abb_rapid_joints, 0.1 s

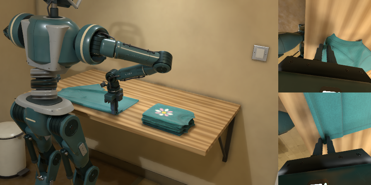R joints 73 60 -125 139 -144 69 6, 245 -219 825, 14 -1 -99, 99 -1 14, 14. L joints 71 61 -123 140 -145 69 4, 238 219 826, 14 1 -99, 99 0 14, 14. Torso joints 444. Base. Camera -1128 -1087 1544, 83 44 -35, 49 -87 7
T_ROB_R: MoveAbsJ [73.4,59.6,-124.9,139.0,-144.2,68.7,5.5], vmax, fine, tool0;
T_ROB_R: g_MoveTo 14.3;
T_ROB_L: MoveAbsJ [70.8,61.1,-123.0,140.0,-145.2,69.4,4.3], vmax, fine, tool0;
T_ROB_L: g_MoveTo 14.5;
Set_torso [443.7];
Set_base [0.0,0.0,0.0];

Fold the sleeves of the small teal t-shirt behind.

T_ROB_R: MoveAbsJ [73.8,59.4,-124.9,138.7,-141.6,68.3,4.5], vmax, fine, tool0;
T_ROB_R: g_MoveTo 19.2;
T_ROB_L: MoveAbsJ [71.2,60.9,-122.8,139.8,-142.6,69.3,3.4], vmax, fine, tool0;
T_ROB_L: g_MoveTo 18.8;
Set_base [-0.1,-0.1,0.0];
